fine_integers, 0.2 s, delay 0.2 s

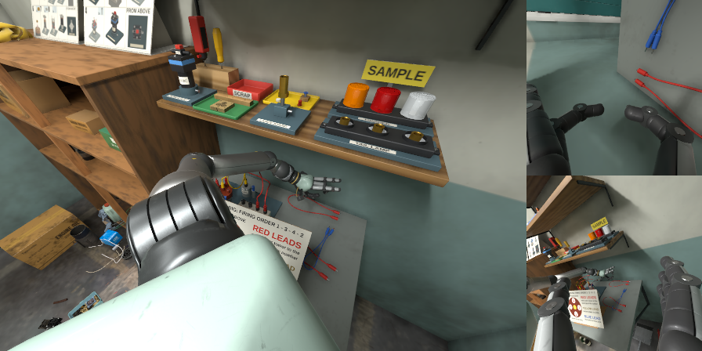R 408 -221 576, 51 86 -7, 80 -50 -34, 126, tips 0 -75 145, 23 74 147, 0 74 147, -23 74 147. L 597 436 167, 67 -53 -53, -28 48 -83, 26, tips 0 23 129, 23 -103 129, 0 -21 131, -23 -102 129. Base. Head 61 43. Camera 93 73 810, 35 64 -68, 88 -48 0
40780,-22102,57573,-17153,-6157,-13050,12610,0,-7534,14507,2303,7364,14674,0,7364,14674,-2303,7364,14674,59700,43625,16681,-8077,22273,-11237,2625,0,2298,12864,2303,-10271,12909,0,-2097,13060,-2303,-10239,12943,0,0,0,10672,7516

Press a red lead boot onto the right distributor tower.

40787,-22110,57563,-17124,-6148,-13055,12610,0,-7529,14510,2303,7360,14675,0,7360,14675,-2303,7360,14675,62678,40447,12293,-3151,24192,-8753,2634,0,2293,12869,2303,-10285,12935,0,-2075,13092,-2303,-10272,12928,8,2,-1,10649,7514
